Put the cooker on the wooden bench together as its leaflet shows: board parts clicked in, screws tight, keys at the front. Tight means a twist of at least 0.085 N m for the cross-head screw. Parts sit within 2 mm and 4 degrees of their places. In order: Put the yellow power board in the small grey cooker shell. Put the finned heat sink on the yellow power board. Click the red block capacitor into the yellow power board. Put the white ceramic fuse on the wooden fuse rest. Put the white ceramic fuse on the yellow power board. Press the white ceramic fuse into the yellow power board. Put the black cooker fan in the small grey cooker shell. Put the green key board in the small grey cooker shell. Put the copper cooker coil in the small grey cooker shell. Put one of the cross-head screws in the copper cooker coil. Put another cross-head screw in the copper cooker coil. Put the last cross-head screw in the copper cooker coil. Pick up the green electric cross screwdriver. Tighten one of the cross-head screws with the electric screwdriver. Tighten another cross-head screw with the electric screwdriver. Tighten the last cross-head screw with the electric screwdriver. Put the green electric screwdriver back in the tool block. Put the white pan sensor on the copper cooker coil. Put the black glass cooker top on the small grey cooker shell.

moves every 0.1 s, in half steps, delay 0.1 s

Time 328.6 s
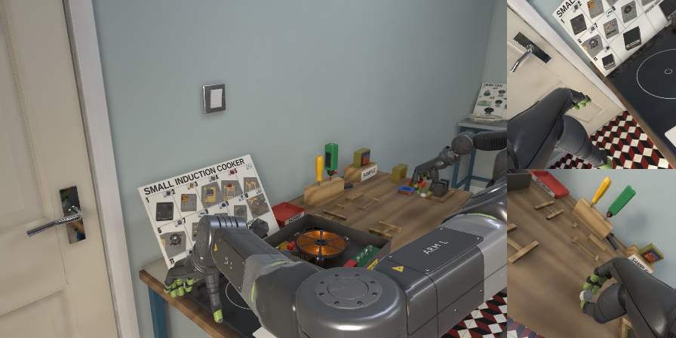C518 R654627569500600501424499565015t515529624i524559625m506559625r490543556l478542551e730560504 L475620410500600500566500425096t515512623i521394624m504394625r487393622l472396602e525560322

R404498444e464502529
R406496445
R407502441
R407500444499502501500
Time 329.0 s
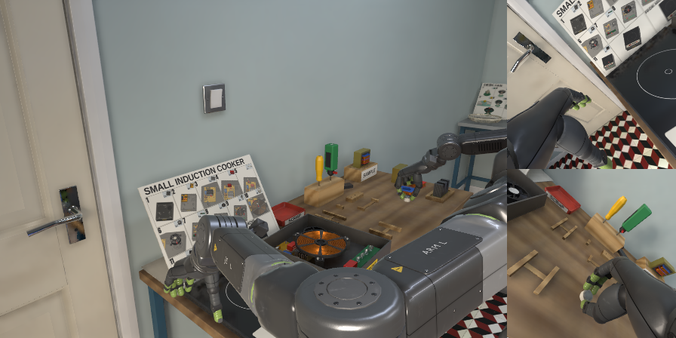C518 R634627557500600501424499565015t515529624i524559625m506559625r490543556l478542551e723561510 L475620411500600500566500425096t515512623i521394624m504394625r487393622l472396602e525560322

R404498444
R407498444
R408500445e426510534
R407500444
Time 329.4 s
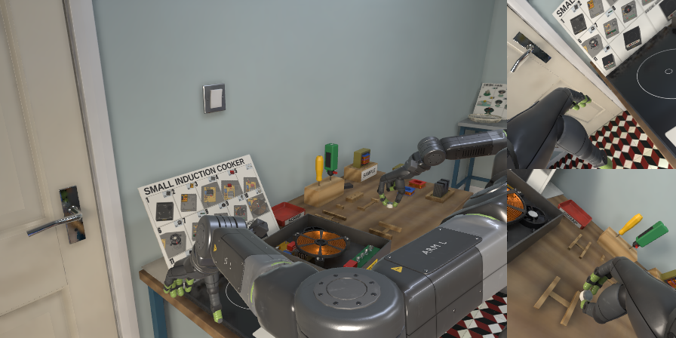C518 R615627545499600500425499566015t515529624i524559625m506559625r490543556l478542551e711565516 L475620411500600500566500425096t515512623i521394624m504394625r487393622l472396602e525560322

R407498444
R407498444
R407498444
R408498445e398512513
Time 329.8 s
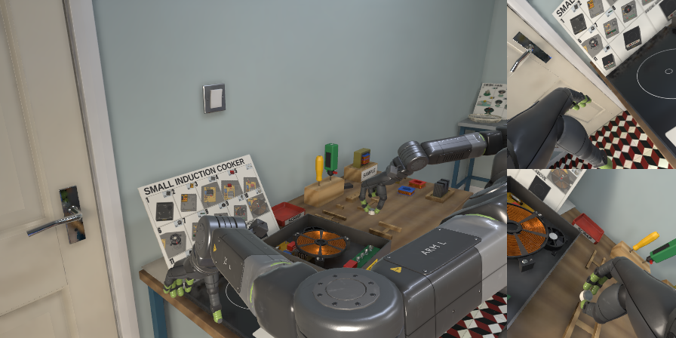C518 R593627531499600500425499566015t515529624i524559625m506559625r490543556l478542551e689569523 L475620411500600500566500425096t515512623i521394624m504394625r487393622l472396602e525560322

R407498444e395508508
R407498444e395508502
R408498442e395512494
R410498444e396512486
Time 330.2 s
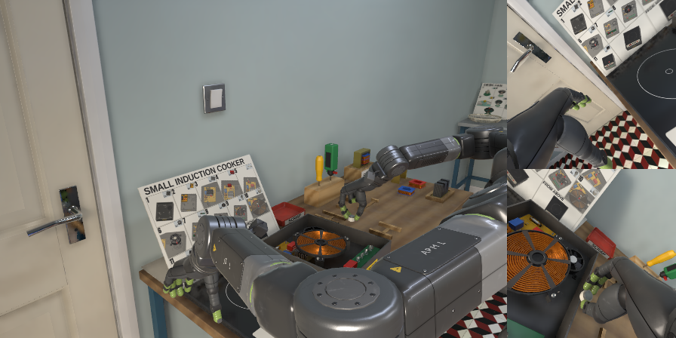C518 R576627521499600500425500566015t515529624i524559625m506559625r490543556l478542551e673570523 L475620410500600500566500425096t515512623i521394624m504394625r487393622l472396602e525560322

R410498444501500501500e395510479
R413500447e402508475
R428508456
R458526474
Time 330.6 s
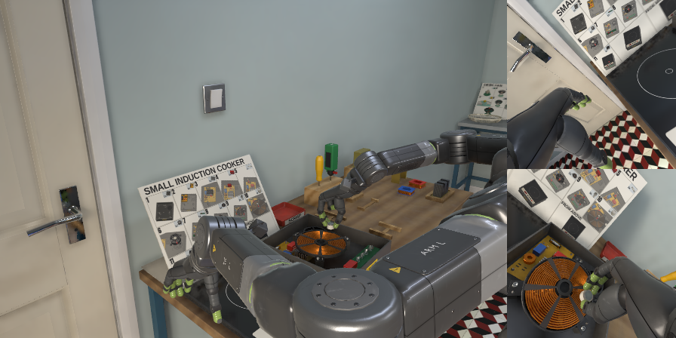C518 R558627509499600500425499566015t515529624i524559625m506559625r490543556l478542551e652572519 L475620410500600500566500425096t515512623i521394624m504394625r487393622l472396602e525560322

R486532489
hold
R501502499
hold
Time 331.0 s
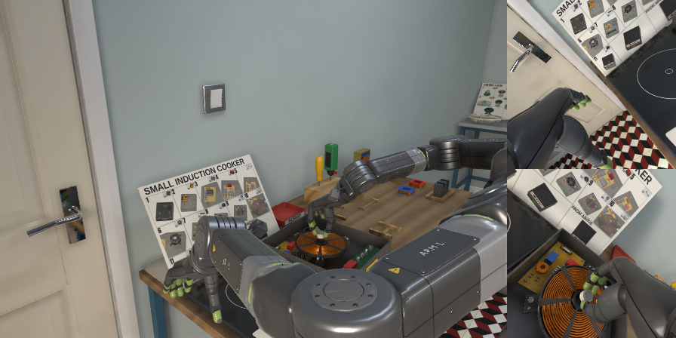C518 R552632506499600501425499566015t515529624i524559625m506559625r490543556l478542551e646575516 L475620411500600500566500425096t515512623i521394624m504394625r487393622l472396602e525560322

hold
hold
hold
R506496500
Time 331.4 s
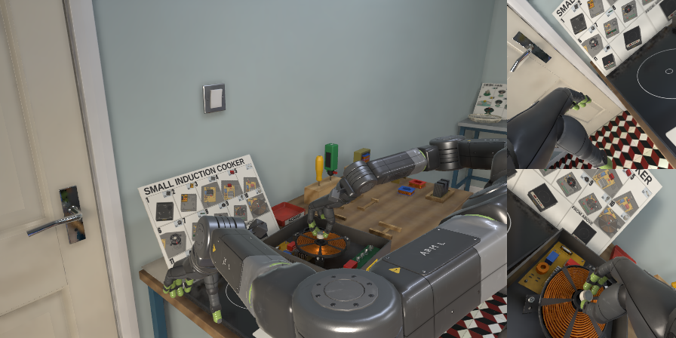C518 R552632505499600501425499566015t515529624i524559625m506559625r490543556l478542551e646575516 L475620411500600500566500425096t515512623i521394624m504394625r487393622l472396602e525560322

Rt500510498m500497500
hold
hold
R503498500
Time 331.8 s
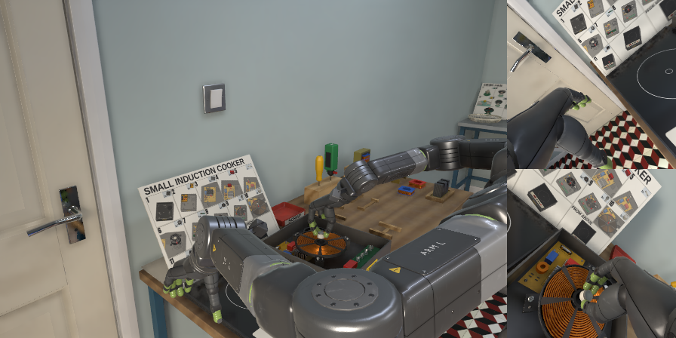C518 R552632505499600501425499566015t515529624i524559625m506559626r490543556l478542551e646575516 L475620411500600500566500425096t515512623i521394624m504394625r487393622l472396602e525560322

hold
R503502500500502500500m500496498
R503506500
R504510501
R504510501
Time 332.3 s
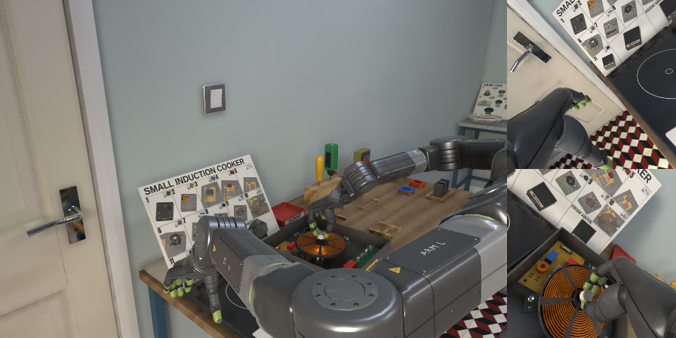C518 R552633505499600500425499567015t514529624i524559625m507559626r490543556l478542551e646576516 L475620411500600500566500425096t515512623i521394624m504394625r487393622l472396602e525560322

R504510501
R503510500
R503510500
R503508500
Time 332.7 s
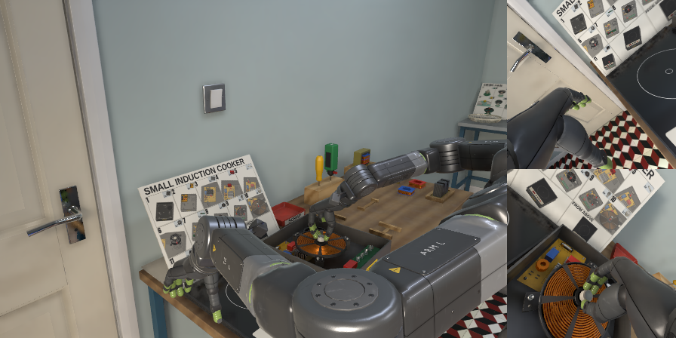C518 R552635506499600501425499567015t514529624i524559625m507559626r490543556l478542551e646577516 L475620411500600500566500425096t515512623i521394624m504394625r487393622l472396602e525560322

R503504500
hold
hold
hold
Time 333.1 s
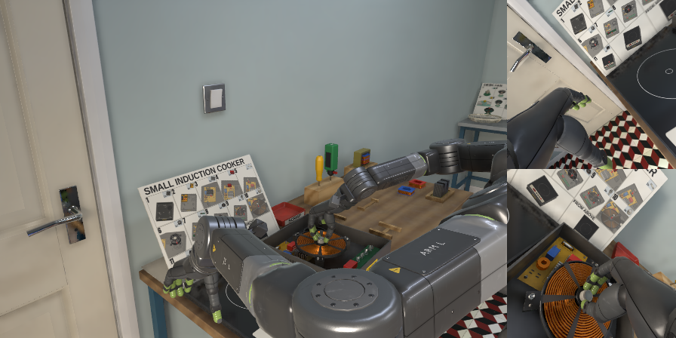C518 R552637506499600501425499567015t515529624i524559625m507559626r490543556l478542551e646578516 L475620411500600500566500425096t515512623i521394624m504394625r487393622l472396602e525560322

Rt501505499i500497499m500498499
Rt500499500i500499500m500499500
Ri500501500m500501500
Rt500499500i500502500m500502500
Rt500498500i500503500m500503500
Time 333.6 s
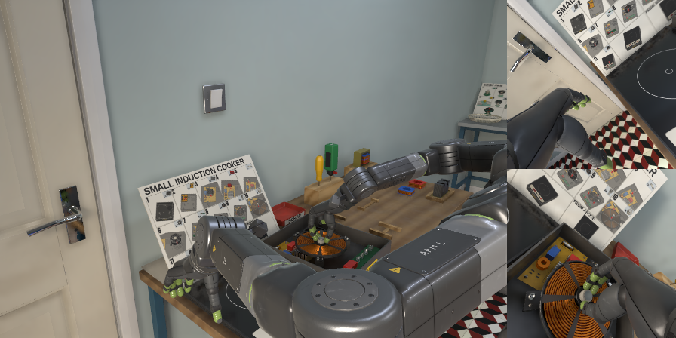C518 R552637506499600501425499567018t515527625i524560626m507560626r490543556l478542551e646578516 L475620411500600500566500425096t515512623i521394624m504394625r487393622l472396602e525560322

Rt500497500i500503500m500503500
Rt500494500i500508500m500508500r500499502l500499503
Rt500497500r500498506
Rt501500500r500499505l501498506
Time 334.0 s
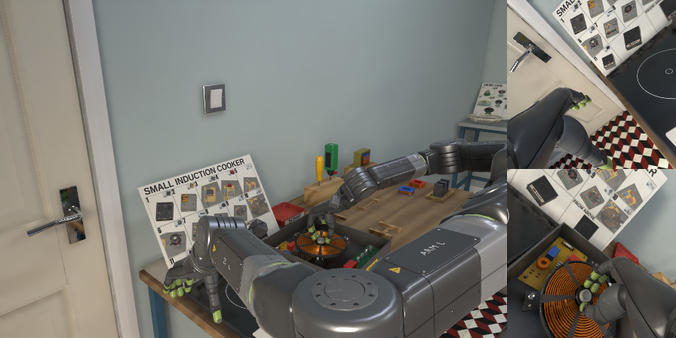C518 R552637506499600501425499567028t514523625i524566626m507566626r490542557l478541552e646578516 L475620411500600500566500425096t515512623i521394624m504394625r487393622l472396602e525560322

Rl501499503
R503492500r500500502l500500503
R503478500r500500502l500500502
R503466500r500500502
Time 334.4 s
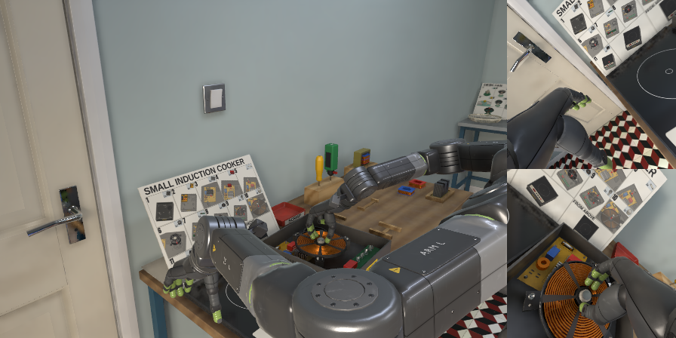C518 R552635506499600501425499567030t515524625i524569626m507569626r490541563l478540557e646577516 L475620411500600500566500425096t515512623i521394624m504394625r487393622l472396602e525560322

R503462500499500499500r500500502e496476504
R501470499r500500502l501500501e496478504
hold
R503496500r500499501
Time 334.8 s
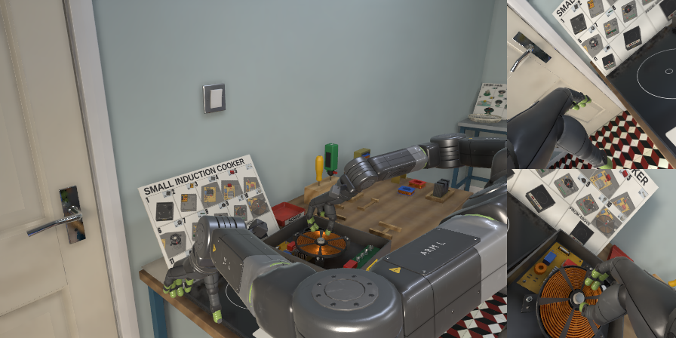C518 R552630506500600500425500567030t515524625i524569626m507569626r490541565l479540558e646574517 L475620411500600500566500425096t515512623i521394624m504394625r487393622l472396602e525560322

Rr500499501l500499501
hold
R503488503t500501500i500499500m500499500
R507472507
R519474527t500502500
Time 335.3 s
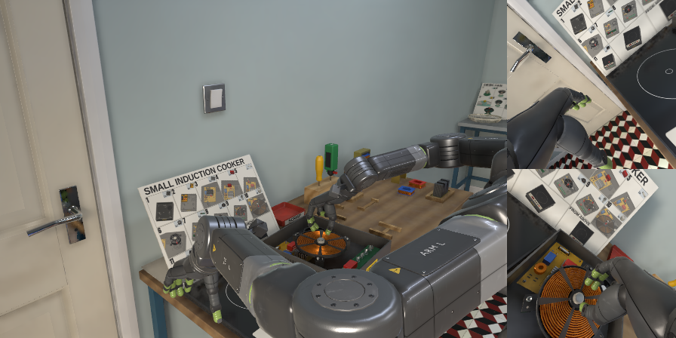C518 R552629506500600500425500567030t515524625i524569626m507569626r490540566l478539560e646573517 L475620411500600500566500425096t515512623i521394624m504394625r487393622l472396602e525560322

R536498554t500506499i499497499m499497499r500500499l500501499
R548518574t500503500i500497500m500497500r500500501l501500500
R551524580t500505500i500495500m500495500r500500501e560502516
R545522571i500496500m500495500l500500501e550498512
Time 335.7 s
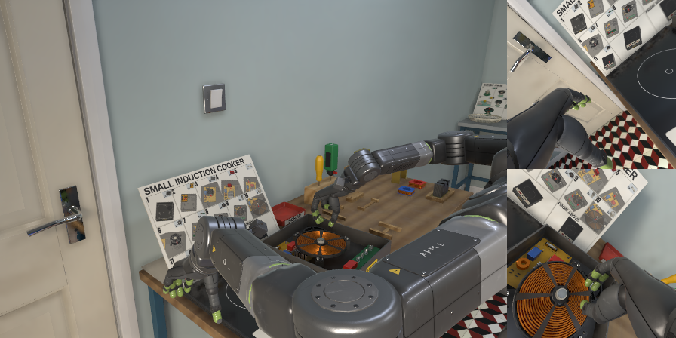C518 R558628516500600500425500567022t515529624i524567625m506567625r490540566l479539559e654573520 L475620410500600500566500425096t515512623i521394624m504394625r487393622l472396602e525560322

R536516557t500504500i500495500m500494500
R525510535t500501500i500499500m500499500r500500499
R513504515t500505499i500497500m500498499r500500498l500500499
Rt499502500m500499500r500500499l501500500
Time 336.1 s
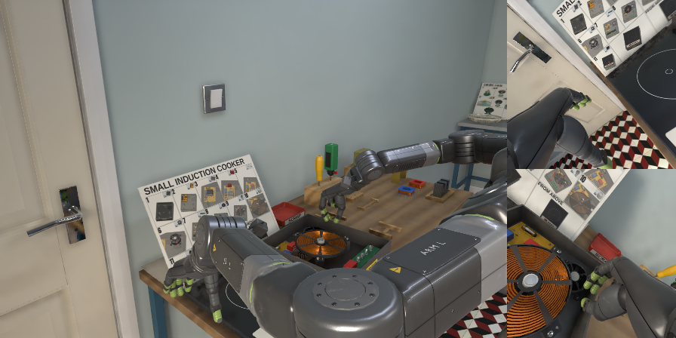C518 R565632528500600500425500567014t516532624i524562625m506561625r490540566l478539560e663573522 L475620411500600500566500425096t515512623i521394624m504394625r487393622l472396602e525560322

Rt500502499m500498499l501500500
Rt500506498i499497499m500496499r500501498l500500498
R501504499t500500501i500499500m500499500r500500501l499500500
R501514499t500498501r500500501l500500501
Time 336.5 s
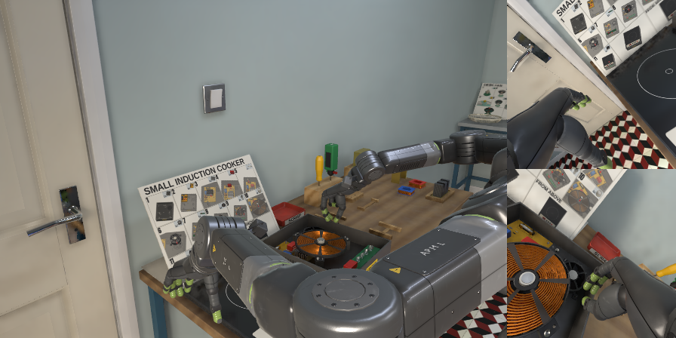C518 R566632528500600500425500567008t515536623i524559625m506559624r490540565l479539559e663573522 L475620410500600500566500425096t515512623i521394624m504394625r487393622l472396602e525560322

R501524499l501500501
R503528500t500499500l501500500
R507522504
R513512512
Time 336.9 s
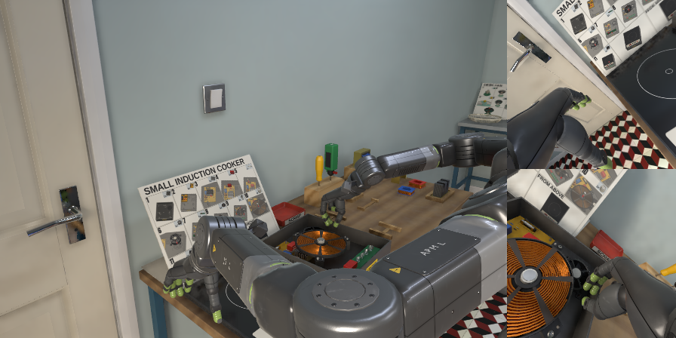C518 R566638528500600500425500567009t515534624i524559625m506559625r490540566l479539560e662576521 L475620411500600500566500425096t515512623i521394624m504394625r487393622l472396602e525560322

R520502519
R522498521
R525498524
R527498529m499500500
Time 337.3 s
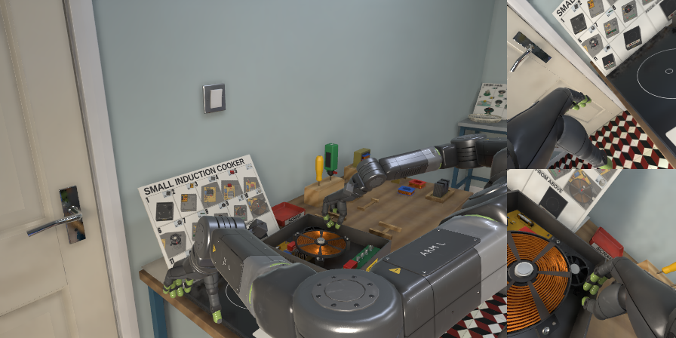C518 R568639530500600500425500566010t515534624i524559625m507559625r490540566l479539560e665576522 L475620410500600500566500425096t515512623i521394624m504394625r487393622l472396602e525560322

R529498533
R529498533e521488504
R525498526
R516498518
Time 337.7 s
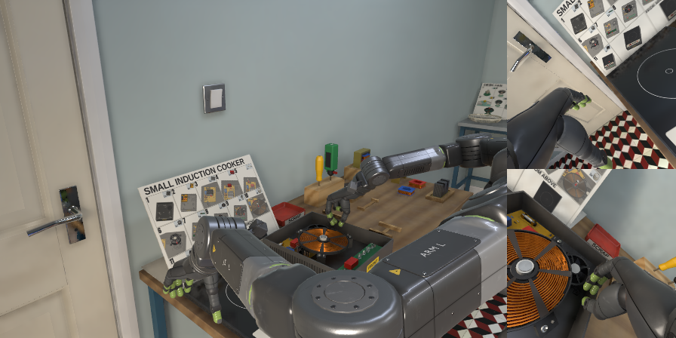C518 R571639534499600499425500566009t515534624i524559625m507559625r490540566l479539560e669575522 L475620410500600500566500425096t515512623i521394624m504394625r487393622l472396602e525560322

hold
hold
Rm499501500
R504494504
R499486499
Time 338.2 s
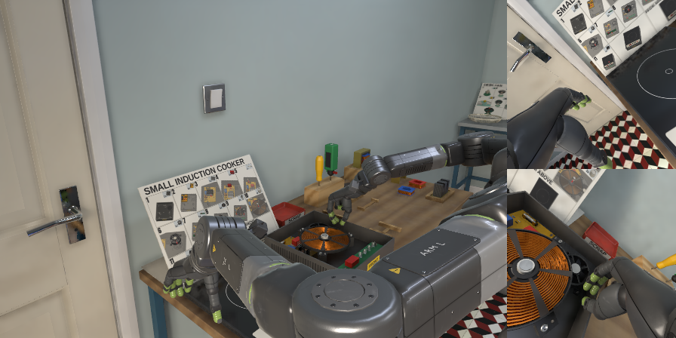C518 R573639536500600500425500566009t515534624i524559625m506559625r490540566l479539560e670575522 L475620410500600500566500425096t515512623i521394624m504394625r487393622l472396602e525560322

R497474497
R497464497
R501460499
R501458499m501500500
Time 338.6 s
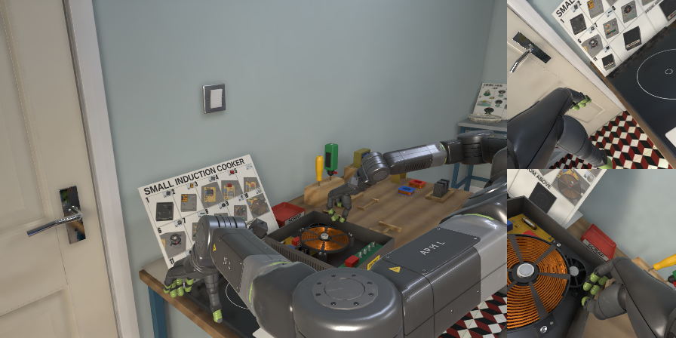C518 R572635535500600500425500567010t515534624i524559625m506560625r490540566l479539559e669573523 L475620411500600500566500425096t515512623i521394624m504394625r487393622l472396602e525560322

R501468499
R501484499
R503494500
hold
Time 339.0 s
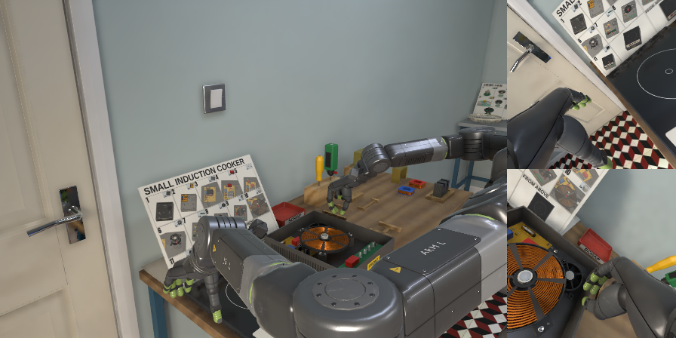C518 R572629535500600500425500567010t515534624i524559625m506560625r490540566l479539559e669571523 L475620411500600500566500425096t515512623i521394624m504394625r487393622l472396602e525560322

hold
Lm500501500
Li498500500m500515500r500508501l500501501
Li496500500m500547485r500538496l502520507
Li495500500m501555465r502563471l505552498
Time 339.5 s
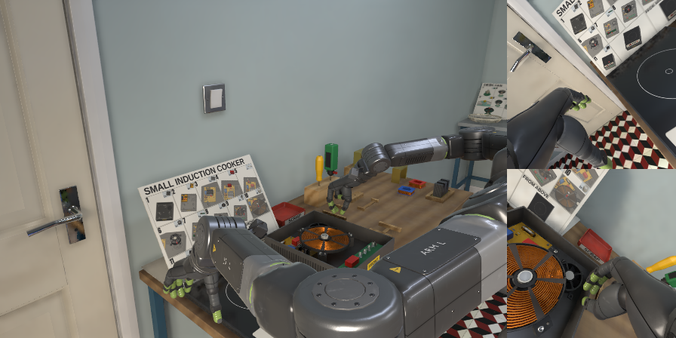C518 R572629535500600500425500567010t515534624i524559625m506560625r490540566l479539559e669570523 L475620411500600500566500425096t515512623i520394624m504403625r487398622l472397603e525560322

Lm502542453r502554450l507563471
Li498500500m502518464r502527451l505542452
Lr501505473l502513461
Ll500499482
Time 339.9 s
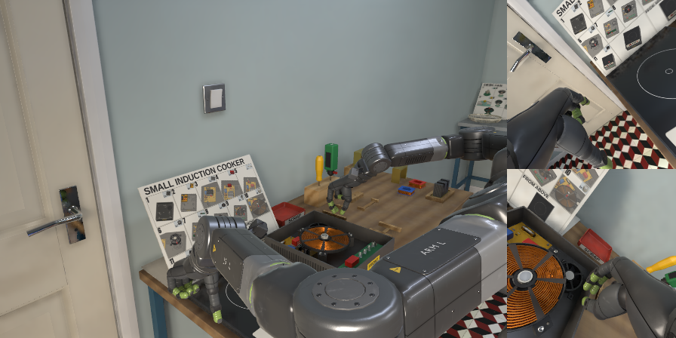C518 R572629535500600500425500567010t515534624i524559625m506560625r490540566l479539559e669570523 L475620411500600500566500425072t515512623i516396624m506456577r489460571l479463570e525560322

Lr501500498
Rt500499501i500503501m500499500 Lr500500498l501500498
Rt499489502i499514503m499493494
Rt500476503i498528503m499482476
Rt500465500i495532500m499485460
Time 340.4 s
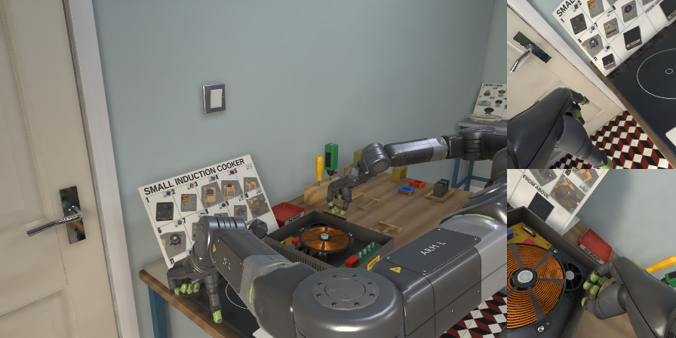C518 R572629535500600500425500567013t515532625i524563627m506558624r490540566l479539559e669570523 L475620411500600500566500425072t515512623i516394624m506457575r490460566l479461560e525560322

Rt501468498i494528497m501493459
Rt501477496i495520495m501500476
Rt500486497i496512497
Rm500500496
